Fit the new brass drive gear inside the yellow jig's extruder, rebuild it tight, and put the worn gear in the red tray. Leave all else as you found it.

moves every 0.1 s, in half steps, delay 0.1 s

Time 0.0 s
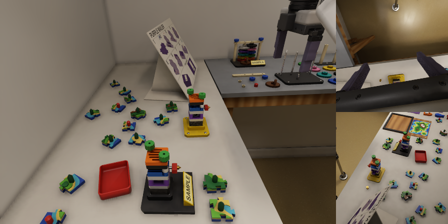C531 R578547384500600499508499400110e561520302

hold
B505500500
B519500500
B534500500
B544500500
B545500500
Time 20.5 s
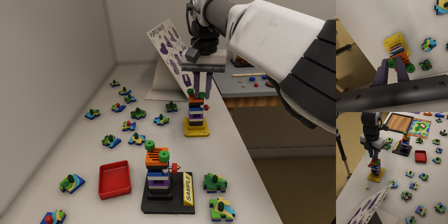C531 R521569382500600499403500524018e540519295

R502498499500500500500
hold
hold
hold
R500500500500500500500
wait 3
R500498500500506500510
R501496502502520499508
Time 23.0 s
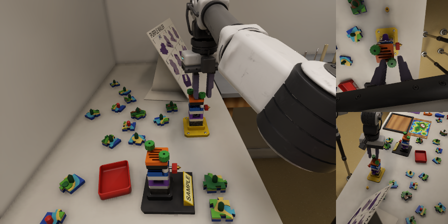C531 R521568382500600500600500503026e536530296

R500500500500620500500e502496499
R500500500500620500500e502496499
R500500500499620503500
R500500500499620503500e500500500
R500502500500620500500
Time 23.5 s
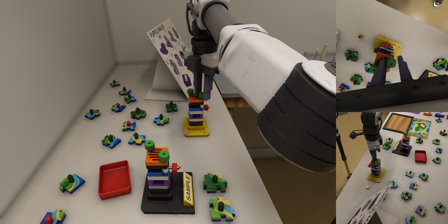C531 R521568382500600500546500411026e536530296

R500500500498620501500e502492499
R500500500498620501500e502492499
R500500500498618501500
R500500500500610500500
R500500500500570500500
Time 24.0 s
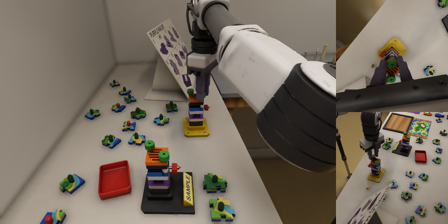C531 R521568382500600500440500420026e536531296

R500500500500526500500
hold
hold
R500500500500494500474
R500500500500482500500
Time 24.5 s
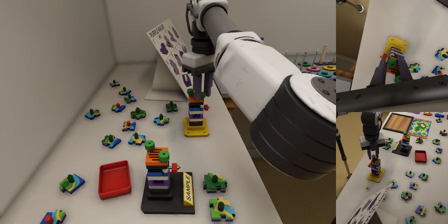C531 R521569382500600500418500443026e535533296

R500500500500444500500
R500500500500404500500
R500498500502384499500
R500498500502380499500
R500498500502380499500
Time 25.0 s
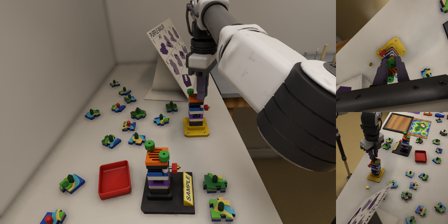C531 R521569382500600500467500405018e537528295

R500498500502380499500e518458496
R500498500502380499500e514470497
R500498500502380499500e504492499
R500496500502380499500e499502498
R500496500504380499500e499504496
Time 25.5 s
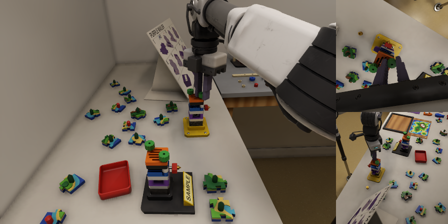C531 R521569382500600499571500430018e540521295

R500496500504382499500
R500496500502382499500e501498497
R500496500500380500500e500500500
R500496500500380500500e498504501
R502496499502380499500e502496499
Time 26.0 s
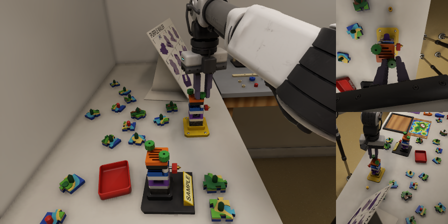C531 R521569382500600500594500533018e540521295

R502496499502380499500e499502498
R502496499502380499500e502498499
R502496499502380499500e498504501
R502494499502380499500e500498500
R502494499502380499500e497504499
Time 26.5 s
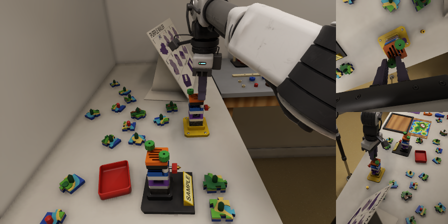C531 R521569382500600500511500599018e540521295

R502494499502380499500
R502494499502380499500e501500497
R500494500502380499500e502498499
R501494502502390499500
R501494502503430501500
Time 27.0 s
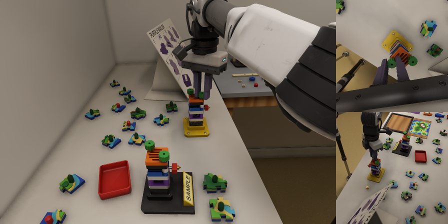C531 R521568382500600499415500553018e540520295

R500494500503474501500
hold
hold
R501494502500506500510
R501494502500518500508
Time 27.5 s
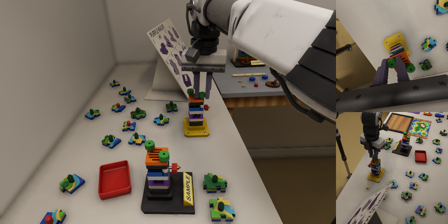C531 R521568382500600500403500524018e541517295

R500494500503556501500
R500494500501596502500e485536499
R502498499498616501500
R500504500498620501500
R500502500500620500500
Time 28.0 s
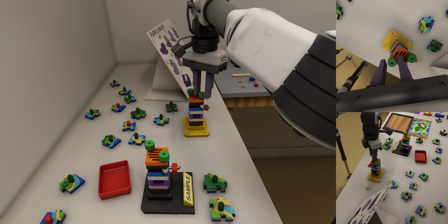C531 R521567382500600500436500577026e539523295

R502500499500620500500
R500502500498620501500e495512504
R500502500499620503500e498504501
R500500500501620502500
R500500500500620500500e501498497
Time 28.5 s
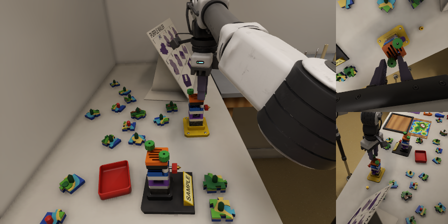C531 R521568382500600500541500591026e536529296

R500502500498620501500
R500500500499618503500e504490499
R500502500498618501500
R499500498498620501500e498504501
R500500500500620500500e502494499
